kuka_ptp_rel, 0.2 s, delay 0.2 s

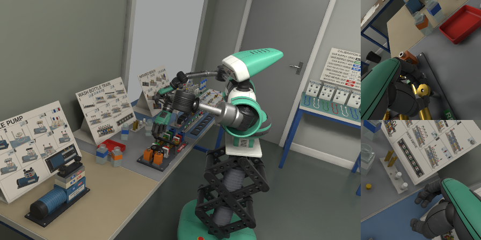R joints 107 76 -101 121 69 -55 36, 500 -246 137, 0 -1 -100, 96 27 -1, 29, tips 15 25 124, 24 68 126, 6 69 125, -10 41 66, -21 39 60. L joints 111 18 -112 102 83 -104 155, 456 82 94, -1 0 -100, -27 -96 0, 18, tips 15 -31 123, 23 -65 124, 7 -63 124, -10 -40 61, -21 -40 55. Torso joints 228. Base. Camera 256 1543 882, 5 -91 -42, -98 -14 17

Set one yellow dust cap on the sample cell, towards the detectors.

R: PTP_REL {A1 0.36, A2 0.14, A3 0.25, A4 0.14, A5 0.34, A6 -0.34, A7 -0.16}
R: GRIP(28.5)
L: PTP_REL {A1 1.97, A2 6.22, A3 -1.36, A4 8.07, A5 -9.60, A6 7.60, A7 -14.04}
L: GRIP(2.4)
L: SET_thumb({thumb_x -1.4, thumb_y 2.8, thumb_z 1.0})
L: SET_index({index_x -0.3, index_y -1.0, index_z 0.0})
L: SET_middle({middle_x -0.1, middle_y -1.7, middle_z 0.0})
L: SET_little({little_x -0.4, little_y -1.0, little_z -1.3})
SET_torso({t1 -2.5})
